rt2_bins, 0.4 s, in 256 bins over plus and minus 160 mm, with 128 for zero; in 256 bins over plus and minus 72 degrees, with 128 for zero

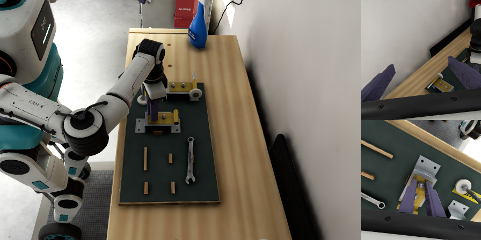R 460 -130 960, 0 0 -100, -30 95 0, 20. L 476 154 1257, 76 -55 -34, -62 -77 -15, 128. Base. Camera 466 -831 1747, 8 65 -76, 100 -6 5

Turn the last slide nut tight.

0 128 128 128 128 128 130 237 128 128 128 128 128 128 0 128 128 128
